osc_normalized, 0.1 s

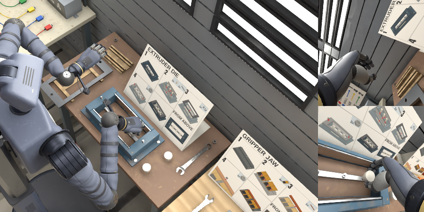R 428 -111 923, 0 1 -100, 95 -32 0, 31, tips 16 23 124, 25 69 125, 6 69 125, -11 43 56, -22 42 51. L 520 235 1051, 71 41 -58, -69 26 -67, 20, tips 15 -29 124, 21 -64 125, 4 -64 125, -12 -65 121, -28 -66 109. Base. Camera -118 -780 2677, 36 34 -87, 76 -65 6

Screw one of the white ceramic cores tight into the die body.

[0.000, 0.000, 0.000, -0.004, -0.003, -0.009, 0.67, -0.003, -0.040, 0.010, 0.005, 0.023, 0.006, 0.001, 0.018, 0.007, 0.000, 0.000, 0.000, 0.000, 0.000, 0.000, 0.000, 0.000, 0.000, 0.000, 0.000, 0.000, 0.59, 0.000, 0.000, 0.000, 0.000, 0.000, 0.000, 0.000, 0.000, 0.000, 0.000, 0.000, 0.000, 0.000, 0.000, 0.000, 0.000, 0.000, 0.000]
